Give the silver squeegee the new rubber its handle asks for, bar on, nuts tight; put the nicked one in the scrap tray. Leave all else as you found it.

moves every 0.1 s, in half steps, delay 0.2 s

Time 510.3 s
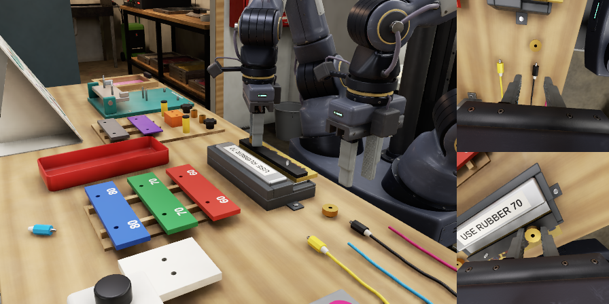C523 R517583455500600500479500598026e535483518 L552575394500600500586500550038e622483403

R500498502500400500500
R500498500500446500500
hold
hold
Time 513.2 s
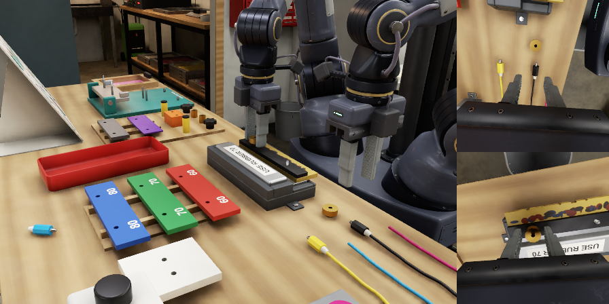C523 R517583455501600500533500406038e545480512 L552575394500600500586500550038e622482403

R501498502500622500500
R501498502500622500500e531498483
R501498502500624502500
R502500500500624502500
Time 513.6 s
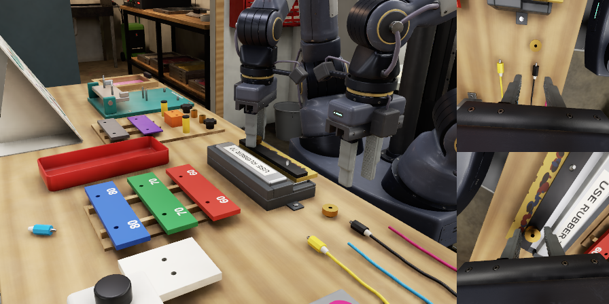C523 R517583455500600500457500410038e549479510 L552575394500600500586500550038e622482403

R502498500500624500500
R501500502500624500500
R500500502500620502500
R501500502500618500500e565510448
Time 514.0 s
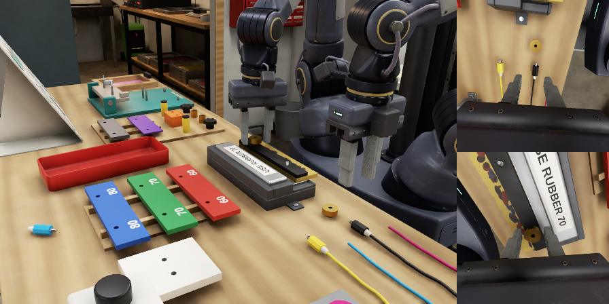C523 R517583455500600500402500479038e556479505 L552575394500600500586500550038e622483403

R501498502500576500500
R502496500500530502500
hold
R500500502
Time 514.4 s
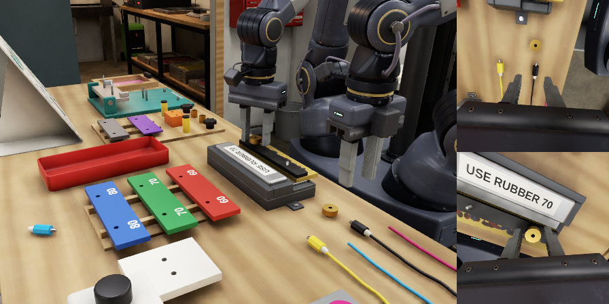C523 R517583455500600500416500554038e566481497 L552575394500600500586500550038e622483403

R500500502500500500462
hold
hold
hold
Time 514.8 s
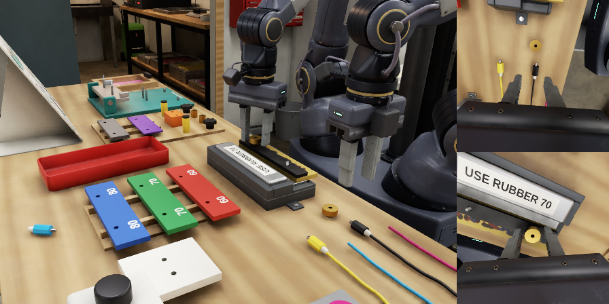C523 R517583455500600500416500554038e567481496 L552575394500600500586500550038e622483403

hold
hold
R501500502500494500500e506500493
R501500502500454500500e503500497
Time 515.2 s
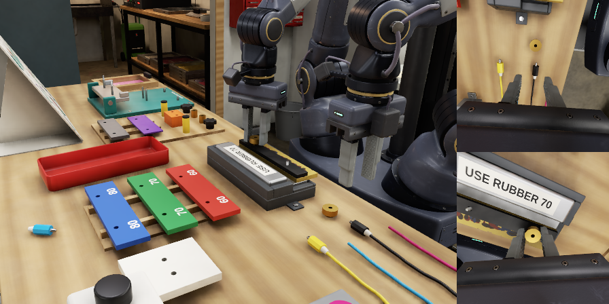C523 R517583455500600500416500554026e567481496 L552575394500600500586500550038e622483403

R501500502500408500500
R501500502500382500500
R501500502500378500500
R501500502500376500500
